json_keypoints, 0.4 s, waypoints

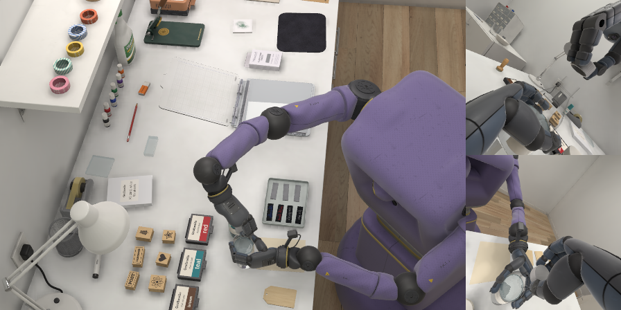R 688 -135 202, 0 0 -100, -11 99 0, 22, tips 17 19 105, 26 57 106, 7 57 106. L 685 -154 91, 14 -99 -9, -99 -14 -1, 42, tips 17 -7 107, 26 -64 106, 7 -65 106. Camera 1205 649 1729, -33 -51 -79, -81 59 -5
{"right": {"points": [688.2, -135.1, 321.6, 690.3, -156.0, 201.6, 685.8, -114.1, 201.6], "thumb": [17.4, 19.4, 105.4], "index": [26.3, 57.2, 106.2], "middle": [7.2, 57.2, 106.2]}, "left": {"points": [667.4, -35.5, 101.6, 654.3, -158.2, 91.2, 715.3, -149.3, 91.5], "thumb": [17.3, -7.2, 106.5], "index": [26.3, -64.5, 106.3], "middle": [7.2, -64.5, 106.3]}}

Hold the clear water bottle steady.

{"right": {"points": [688.2, -135.6, 321.9, 689.6, -149.2, 201.9, 686.7, -121.7, 202.0], "thumb": [20.2, 48.0, 94.5], "index": [26.3, 37.2, 97.1], "middle": [7.2, 45.5, 102.0]}, "left": {"points": [668.3, -35.2, 100.6, 662.0, -156.9, 90.0, 709.0, -150.0, 89.7], "thumb": [16.0, -28.9, 105.4], "index": [26.3, -42.3, 97.4], "middle": [7.2, -51.9, 102.4]}}
